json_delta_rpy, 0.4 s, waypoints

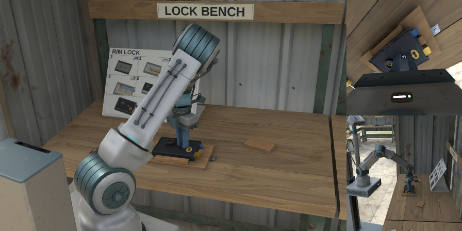R 556 70 51, -1 0 -100, -34 -94 1, 19. Base. Camera -497 -519 754, 77 46 -44, 49 -87 -5

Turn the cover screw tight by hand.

{"arm": {"position": {"x": -0.4, "y": -0.2, "z": 0.7}, "rotation": {"roll": 0.0, "pitch": 0.0, "yaw": -3.1}, "grip": 0.00}}
